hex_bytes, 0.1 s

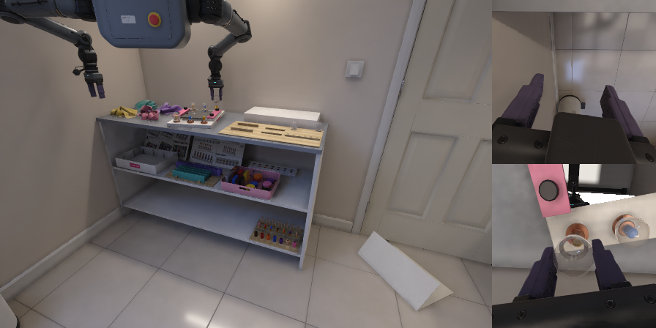R -198 305 1651, 0 100 -1, -99 0 13, 46. L -851 248 1394, 0 100 0, 86 0 -52, 76. Base. Camera 1239, 0 44 90, 100 -1 0

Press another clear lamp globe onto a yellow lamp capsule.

7E380C83D8017E981F9DA8008008008008008002FD800800800
